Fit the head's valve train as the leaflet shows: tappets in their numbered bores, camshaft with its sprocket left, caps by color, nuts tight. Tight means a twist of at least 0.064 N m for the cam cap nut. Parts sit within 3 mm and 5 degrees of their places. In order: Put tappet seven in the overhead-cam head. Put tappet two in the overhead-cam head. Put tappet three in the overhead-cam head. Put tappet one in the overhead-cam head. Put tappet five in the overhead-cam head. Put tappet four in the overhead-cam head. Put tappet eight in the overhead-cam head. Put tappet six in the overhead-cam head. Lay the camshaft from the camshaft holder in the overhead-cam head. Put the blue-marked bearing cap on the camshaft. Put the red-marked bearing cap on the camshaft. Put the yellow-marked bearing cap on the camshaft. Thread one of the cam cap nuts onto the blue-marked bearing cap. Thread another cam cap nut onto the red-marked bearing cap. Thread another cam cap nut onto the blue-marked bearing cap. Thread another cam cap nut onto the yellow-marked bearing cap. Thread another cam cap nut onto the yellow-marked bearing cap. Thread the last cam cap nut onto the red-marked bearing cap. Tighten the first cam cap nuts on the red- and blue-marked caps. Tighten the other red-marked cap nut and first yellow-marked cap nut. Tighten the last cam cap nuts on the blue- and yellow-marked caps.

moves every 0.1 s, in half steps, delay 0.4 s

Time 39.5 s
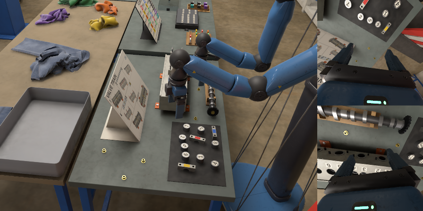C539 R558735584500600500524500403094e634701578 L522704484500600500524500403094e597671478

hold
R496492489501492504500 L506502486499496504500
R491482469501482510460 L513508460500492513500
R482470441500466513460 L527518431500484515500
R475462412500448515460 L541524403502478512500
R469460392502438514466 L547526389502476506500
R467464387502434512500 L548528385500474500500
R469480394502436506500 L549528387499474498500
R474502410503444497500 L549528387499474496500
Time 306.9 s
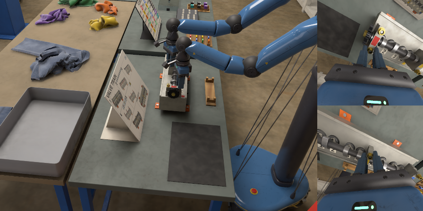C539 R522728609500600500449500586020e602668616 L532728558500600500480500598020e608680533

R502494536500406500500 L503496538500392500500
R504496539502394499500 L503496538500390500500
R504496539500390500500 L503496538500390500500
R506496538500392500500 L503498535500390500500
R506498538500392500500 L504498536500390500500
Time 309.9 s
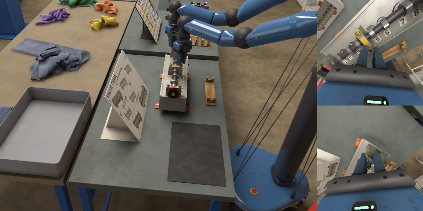C539 R527724659500600500581500559023e604669640 L536724607500600500579500561020e601659561

R499510498 L503510500
hold
L502500499
R500500500
R501500502500500500485 L502500499500500500488
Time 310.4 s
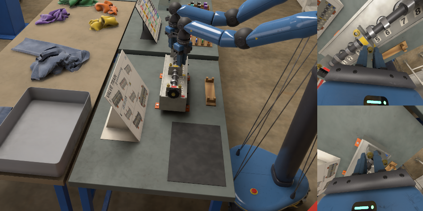C539 R527726659500600500581500559023e604669640 L537726607500600500579500561020e601660561

hold
hold
hold
hold
hold
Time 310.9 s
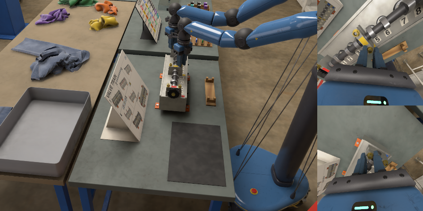C539 R527726658500600500581500559023e604669640 L537726607500600500579500561020e601660560

hold
hold
hold
hold
R502500499500548500500 L500498500500550500500
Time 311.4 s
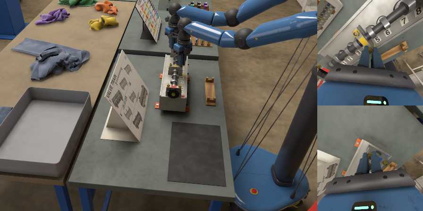C539 R526726658500600500581500559012e604669640 L537726607500600500579500561013e601660560

R502500499500596500500 L500498500500600500500
R502500499500612500500 L500498500500616500500
R502500499500614500500 L500498500500616500500
R502500499500616500500 L500498500500618500500
R502500499500616500500 L500498500500618500500
R502500499500614500500 L501498502500618500500
R502500499500614500500 L503498500500618500500
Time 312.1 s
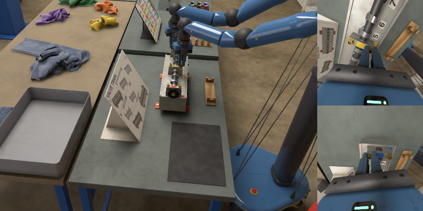C539 R526726659500600500600500506012e604669640 L537726607500600500600500506012e601660560

R500500500500614500500 L502498499500618500500
R500500500500616500500 L502498499500620500500
R500500500500616500500 L502498499500620500500
R500500500500614500500 L502500499499618498500
R500500500500614500500 L502500499499618498500
